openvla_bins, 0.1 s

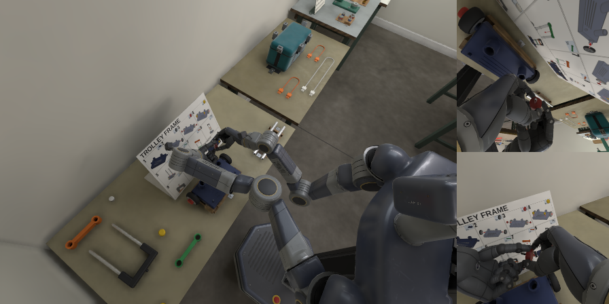R -49 -31 949, -74 50 45, -31 -84 44, 12, tips 15 28 124, 16 66 125, 7 44 65, -10 40 57, -21 40 52. L -61 -23 948, 57 -58 58, 3 -69 -72, 15, tips 16 -26 124, 15 -67 125, 7 -46 63, -10 -43 55, -22 -42 50. Base. Camera 1016, 10 -49 -87

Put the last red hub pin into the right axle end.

128 128 128 128 128 128 0 128 128 128 128 128 128 128 129 127 127 129 128 128 128 128 128 128 128 128 128 128 48 128 129 128 128 127 128 128 128 128 128 128 128 128 128 128 128 128 128
